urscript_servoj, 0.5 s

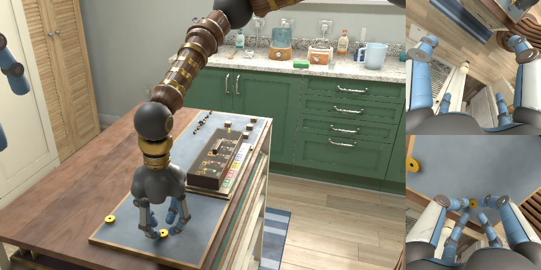R joints 0 73 -114 88 73 -66 -85, 515 177 59, 0 0 -100, -100 0 0, 35, tips 0 -28 179, 28 0 179, 0 27 178, -28 0 179. L joints -19 101 81 112 -104 -94 -5, 522 555 510, 0 0 -100, 0 -100 0, 195, tips 0 110 179, 110 0 179, 0 -110 179, -110 0 179. Torso joints 566. Base. Camera 92 719 664, 44 -77 -46, -87 -48 -2
servoj([-0.0042, 1.2796, -1.9847, 1.5294, 1.2696, -1.1595, -1.4791]) # right
rq_move(209) # right
set_thumb([0.000, -0.028, 0.179]) # right
set_index([0.028, 0.000, 0.179]) # right
set_middle([0.000, 0.027, 0.178]) # right
set_ring([-0.028, 0.000, 0.179]) # right
servoj([-0.3266, 1.7675, 1.4149, 1.9542, -1.8089, -1.6380, -0.0806]) # left
rq_move(0) # left
set_thumb([0.000, 0.110, 0.179]) # left
set_index([0.110, 0.000, 0.179]) # left
set_middle([0.000, -0.110, 0.179]) # left
set_ring([-0.110, 0.000, 0.179]) # left
set_torso([0.566])
set_base([0.000, 0.000, 0.0000])

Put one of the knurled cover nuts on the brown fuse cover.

servoj([-0.0008, 1.2802, -1.9855, 1.5327, 1.2678, -1.1596, -1.4768]) # right
set_thumb([0.000, -0.027, 0.179]) # right
set_index([0.028, 0.000, 0.178]) # right
set_ring([-0.028, 0.000, 0.178]) # right
set_base([0.000, 0.000, -0.0005])
